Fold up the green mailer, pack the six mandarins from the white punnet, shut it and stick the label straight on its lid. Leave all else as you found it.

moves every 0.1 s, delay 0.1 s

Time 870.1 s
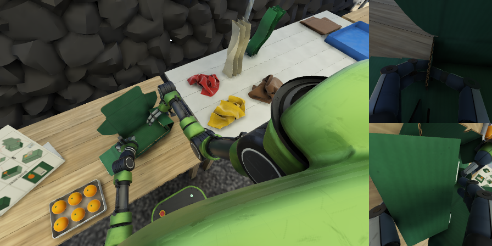C560 R457699366448574458448433447117t500429645i512564647m488564647e520645306 L410707337442558557571503570000t500505627i512492631m488492630e446655210 E471560

R499497499t500502501m500501500
R499497499
Rt500502500
Rt500502500
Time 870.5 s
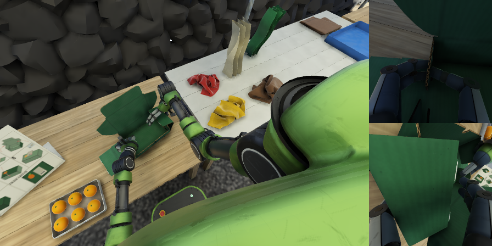C560 R457698366448574458448433447117t500430646i512564647m488565647e520645306 L410707337442558557571503570000t500505627i512492631m488492630e446655210 E471560

Rt500502500
Rt500502500
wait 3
R500500499t500501500
hold
hold
R505498504i500492500m500492500 L501505498497501497500
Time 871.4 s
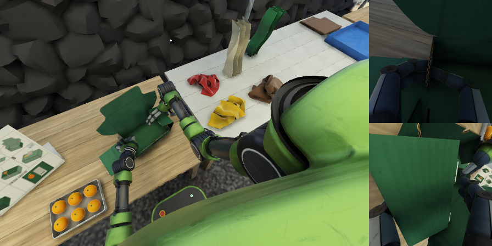C560 R457698366448574458448433447115t500433645i512564647m488565647e520645306 L410707337442558557571502570000t500505627i512492631m488492630e446655210 E471560

R510496509i500489500m500489500 L502507498494501494500
R514493513i500489500m500489500 L502508498490501491500
R516492514i500489500m500489500 L503510498487502488500
R517489514501500501500t500499500i500489499m500489500 L503511499483505483500
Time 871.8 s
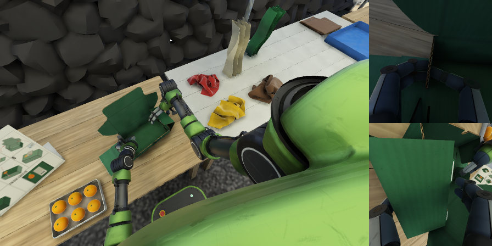C560 R460697369448574458448433447105t500433645i512555647m488555647e521645307 L410707337445563555572503569000t500505627i512492631m488491630e445655212 E471560

R516486514502500501500i500489496m500489497 L504512500481507481500
R515480513503500502500i500488490m500488491 L503511499485506485500t500487492m500520483
R513474511503500502500i500493493m500489487 L503510498491503491500t500486489i500516490m500516491
R510468508503500503500t500501500i500495493m500495493
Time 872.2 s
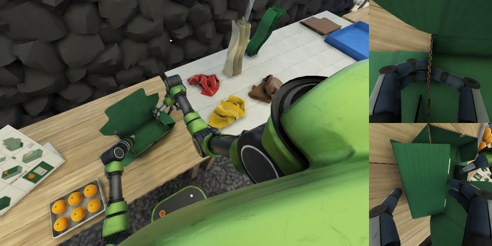C560 R465692374447575459449434445092t500432645i512541643m488541644e522644309 L411709338461581544577502564000t500504626i512490631m488491630e444655219 E471560

R506463502503500504500i500499499m500500499
R503460494503499504500t500511502i500495499m500497502
R500460485503498505500t500504500i500498497m500498497
R495467473506494503500t500510500
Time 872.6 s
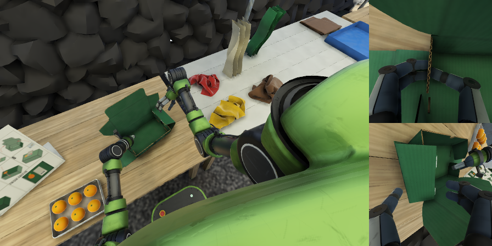C560 R468678375444574463452434442080t500437646i512535637m488535638e525645308 L411709337463583542577502564000t500504625i512490631m488490631e443655220 E471560

R490477464509490501500t500509499m500500497
R485494454513484497500t500510499i500501499
R481509449516479494500t500511500 L502509498
R480523447518477492500t500512495
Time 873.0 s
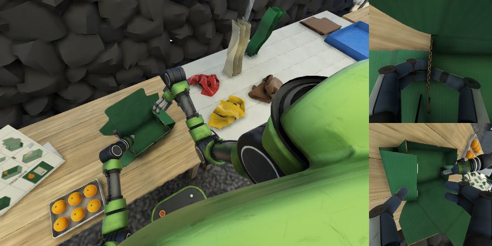C560 R464672362449579465461442428069t500448645i512534634m488534634e525650297 L411709338463583542577502564000t500504625i512490631m488490631e443655221 E471560

R482532449519476491500t500512491
R486538452518477491500t500512490i500499499m500499499
R488540453517477492500t500513502i500491498m500492498
R489542454517477492500t500498502i500501500m500501500
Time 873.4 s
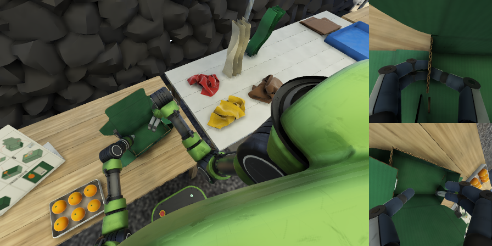C560 R459683344468591472480465409054t500463637i512534634m488533634e530654282 L411709338463583542577502564000t500504625i512490630m488490631e443655221 E471560

R489544457518478492500t500500498i500500501m500500501
R488550468518482493500t500509493i500496499m500496499
R488551480516487494500t500521489i500488496m500488496
R491537491510493496500t500519492i500487496m500487496
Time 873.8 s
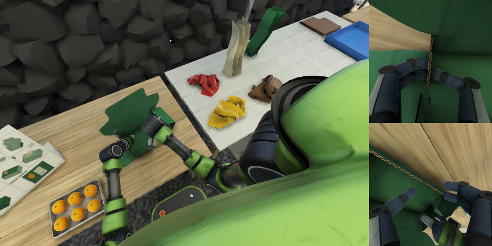C560 R455698331482597485500485401049t500466637i512532634m488532634e535655274 L411709338463583542577502564000t500504625i512490631m488490631e443655221 E471560

R496518497t500491499i500507502m500507502
R499505500t500482502
Rt500483502i500512503
Rt500493501
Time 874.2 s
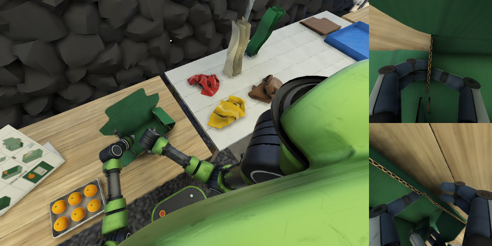C560 R453707329487599493506493400047t500467633i512531634m488531634e536655273 L411709338463583542577502564000t500504625i512490631m488490631e443655221 E471560

Rt500499500
hold
R501500501
hold
R500500501
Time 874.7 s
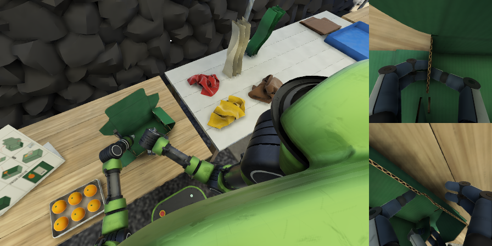C560 R453707329486599493506493400053t500464633i512534634m488534634e536655273 L411709338463583542577502564000t500504625i512490630m488490631e443655221 E471560

R500500501
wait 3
R493496504505496502500
R486492509509492503500
R483490513509493504500
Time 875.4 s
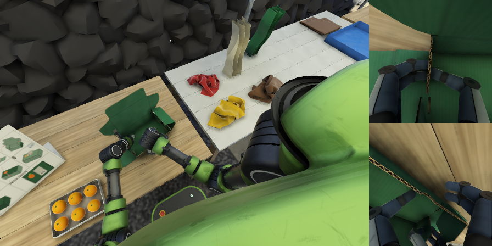C560 R451707330485599495508496400053t500464633i512534634m488534634e536655273 L411709338463583542577502564000t500504625i512490631m488490631e443655221 E471560

R484491514505496504500
R490494510502499503500
hold
R499499502
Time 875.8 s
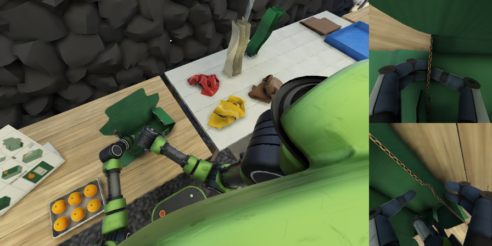C560 R447704334482598501513503401054t500464633i512534634m488535634e534655274 L411709338463583542577502564000t500504625i512490630m488490631e443655221 E471560

Rm500499499
hold
Rm500498499 L502509498500501499500
R499500501 L503509498503502502500
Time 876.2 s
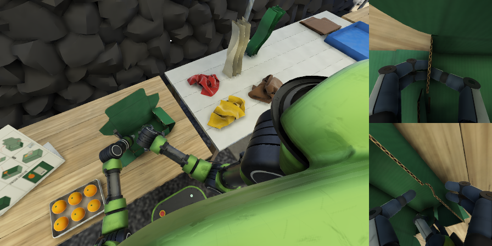C560 R446704335481598501513503401054t500464633i512534634m488536634e534655274 L411709338463583542577502564000t500504625i512490630m488490631e443655221 E471560

R499500502 L504509499506502505500
Rm500497499 L504509499509502508500
L504509499510501509500
L503509499511501509500
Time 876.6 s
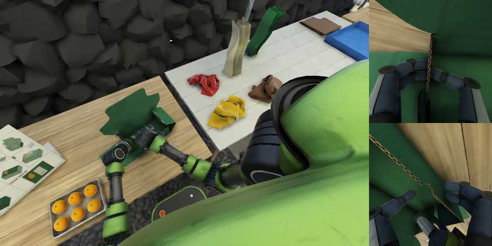C560 R446704335481598501513503401054t500464633i512534634m488535634e534655274 L412709338458576549577502563000t500504625i512490631m488490630e444655218 E471560

L503509499511501509500
L503509499511501509500
Rm500497500 L503509499510501509500
L503510498507501507500
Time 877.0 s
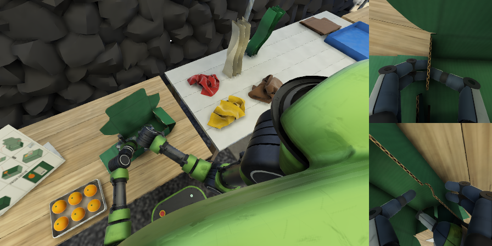C560 R446704335481598501513504401054t500464633i512534634m488535634e533655275 L411709339450563559577502564000t500504625i512490632m488490630e445655214 E471560

hold
Rm500497499
hold
hold
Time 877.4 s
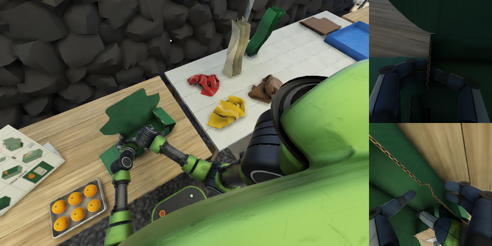C560 R446704335481598501513503401053t500464633i512534634m488535634e533655275 L411709339447559561577503564000t500504625i512490632m488490630e445655212 E471560

R503481497500501500500m500497499 Lt500489494i500515491m500514493
R508464496500503500500 Lt500493497i500512493m500512495
R514457509497509502500 Lt500496499i500509495m500509497
R519464527494516504500m500501501 Lt500498500i500507496m500507498
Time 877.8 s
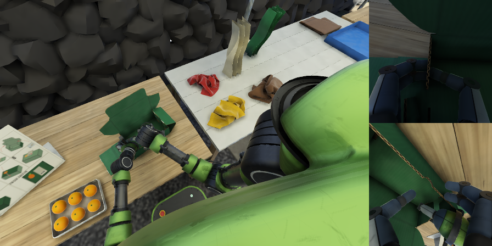C560 R448694335481598501509503400052t500464633i512534634m488532633e534655274 L411709339447559561577503564000t500504625i512490632m488490630e445655212 E471560

R523472545490523504500m500502501 L503509499501501500500t500498500i500506496m500506498
R526478555486528503500 Lt500499501m500505499
R528486559484529503500 L502507499t500499501i500505497
R529495559483528503500 L502506499t500500501m500504499
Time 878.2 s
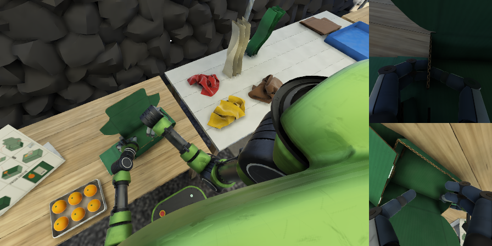C560 R457685353475596493478487403053t500464633i512534634m488534634e528653283 L412709339447559561577503563000t500506627i512490631m488490630e446655212 E471560

R530504556482528502500 L502504500501500501500i500504498
R530510554480529501500 L502503500m500503499
R529518552480530501500 L501502500i500503499
R527523548481529502500 L500501500502501501500m500502500
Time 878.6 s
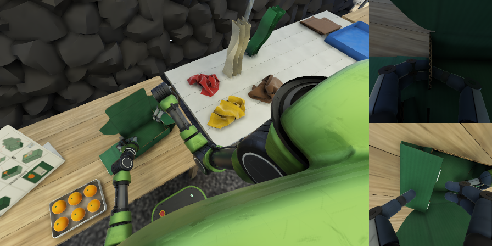C560 R467688372467592480447464423053t500464633i512534634m488534634e522648299 L412709338447559561577503564000t500507628i512490631m488491630e446655211 E471560

R519518532488520501500
L500500500502500502500
R502502502499503500500 L500500500
L499499499i500503499
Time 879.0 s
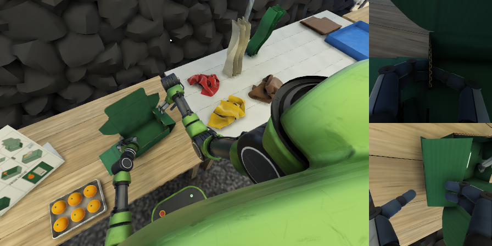C560 R472693380462589476435456438053t500464633i512534634m488534634e522645306 L412709338447557562577503564000t500507628i512490632m488491630e446655210 E471560

L499499500
L499499500501501501500
hold
hold
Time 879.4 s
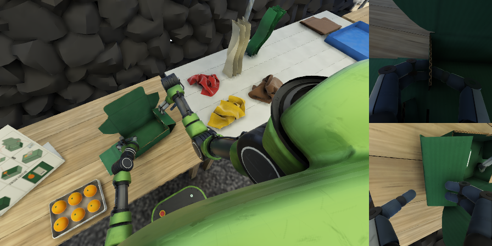C560 R472693380462589476435456438053t500464633i512534634m488534634e522645306 L411708339446556563577503563000t500507628i512490632m488491630e446655211 E471560

hold
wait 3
R500499498
hold
hold
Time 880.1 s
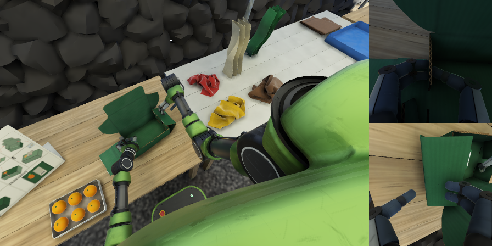C560 R472693379462589476435456438053t500464633i512534634m488534634e522645306 L411708339446556563578503563000t500507628i512490632m488491630e446655210 E471560

hold
R501506496498501500500 Lt500496497
R500511492496502501500 Lt500490493i500508496m500507497
R493511487495502502500 Lt500485488i500514492m500512494
R486506483496501503500 Lt500483485i500516490m500515491
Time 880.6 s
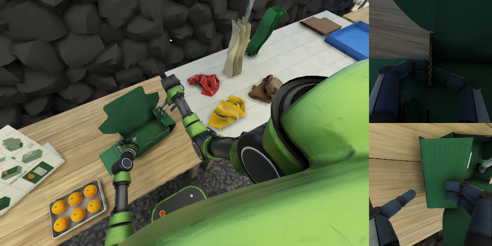C560 R472695378461589475434454440053t500464633i512534634m488534634e522646306 L411708339446556563578503563000t500506628i512490632m488491630e446655210 E471560

R480502481496500504500
R478502480496499504500
R477503480496499505500 Lt500485487i500514491
R478504481495499506500
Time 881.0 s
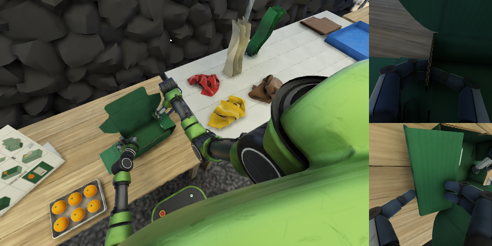C560 R466697372458586470436449443053t500464633i512534634m488534634e522646304 L411708339446556563577503563000t500505626i512491631m488491630e446655211 E471560

R485503486
hold
hold
hold
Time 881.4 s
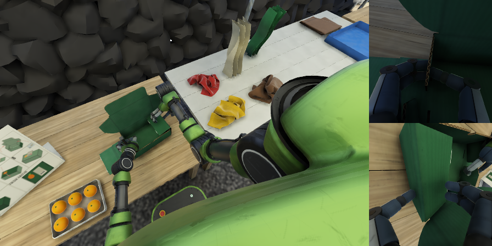C560 R460698367454582466439443445053t500464633i512534634m488534634e521646303 L411708339446556563578503563000t500505626i512491631m488491630e446655211 E471560

hold
L501499499502500501500
Rt500501500
L500499500502500501500
L500499500502500501500
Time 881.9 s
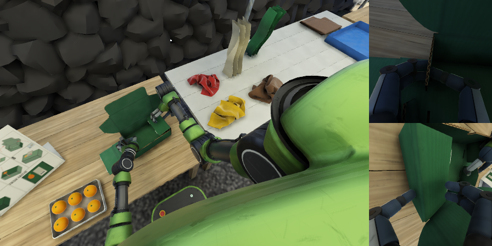C560 R460698367454582466439443445053t500464633i512534634m488534634e521646303 L411708339446555563577503563000t500505626i512491631m488491630e446655210 E471560

hold
hold
hold
R502504498499501501500i500495497m500496497 L501500499
R503509496
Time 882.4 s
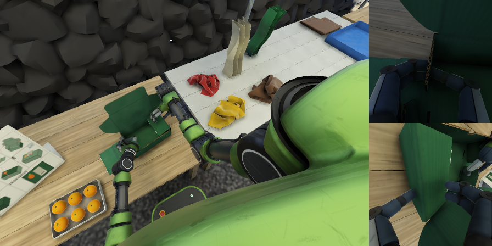C560 R460698367453582466439443445053t500464633i512534634m488534634e521646303 L411708339445555563577503563000t500505626i512491631m488491630e446655210 E471560

R505512494499502502500m500496497
R505512494499502502500i500497499m500497499
R505512494498502502500i500494499m500495499
R504512495498502502500i500499499m500495499 L501500499
